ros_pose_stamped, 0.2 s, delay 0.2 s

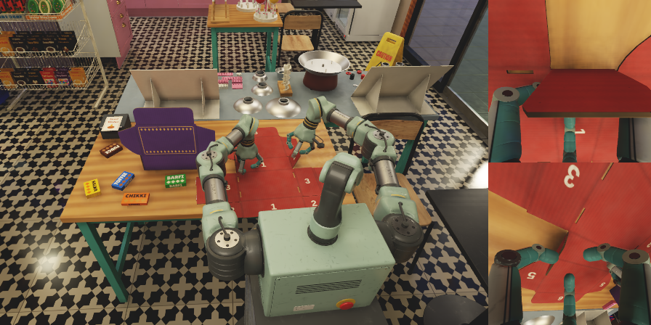R 642 -117 75, 0 28 -96, -1 96 28, 42, tips 0 -26 130, 26 15 132, -27 15 133. L 643 94 0, 1 0 -100, 86 52 1, 37, tips 0 28 130, 22 -12 130, -23 -13 130. Base. Camera -390 232 985, 73 -9 -67, -11 -99 1
right_pose: {position: {x: 0.6416, y: -0.1166, z: 0.0753}, orientation: {x: 0.006, y: -0.990, z: -0.143, w: 0.000}}
right_gripper: {position: 0.0424}
right_thumb: {thumb_x: 0.0000, thumb_y: -0.0263, thumb_z: 0.1297}
right_index: {index_x: 0.0264, index_y: 0.0153, index_z: 0.1325}
right_middle: {middle_x: -0.0269, middle_y: 0.0152, middle_z: 0.1326}
left_pose: {position: {x: 0.6434, y: 0.0941, z: -0.0005}, orientation: {x: 0.492, y: 0.870, z: 0.004, w: 0.003}}
left_gripper: {position: 0.0370}
left_thumb: {thumb_x: 0.0000, thumb_y: 0.0280, thumb_z: 0.1302}
left_index: {index_x: 0.0223, index_y: -0.0125, index_z: 0.1297}
left_middle: {middle_x: -0.0225, middle_y: -0.0127, middle_z: 0.1298}
base: {forward: 0.0000, left: 0.0000, turn_left: 0.000}

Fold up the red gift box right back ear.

right_pose: {position: {x: 0.6415, y: -0.0459, z: 0.0643}, orientation: {x: 0.005, y: -0.997, z: -0.074, w: -0.001}}
right_gripper: {position: 0.0448}
right_thumb: {thumb_x: 0.0000, thumb_y: -0.0299, thumb_z: 0.1324}
right_index: {index_x: 0.0261, index_y: 0.0148, index_z: 0.1323}
right_middle: {middle_x: -0.0271, middle_y: 0.0154, middle_z: 0.1328}
left_pose: {position: {x: 0.6413, y: 0.0941, z: -0.0080}, orientation: {x: 0.493, y: 0.870, z: 0.001, w: -0.001}}
left_gripper: {position: 0.0438}
left_thumb: {thumb_x: 0.0000, thumb_y: 0.0299, thumb_z: 0.1324}
left_index: {index_x: 0.0259, index_y: -0.0153, index_z: 0.1325}
left_middle: {middle_x: -0.0261, middle_y: -0.0150, middle_z: 0.1324}
base: {forward: 0.0000, left: 0.0001, turn_left: 0.000}
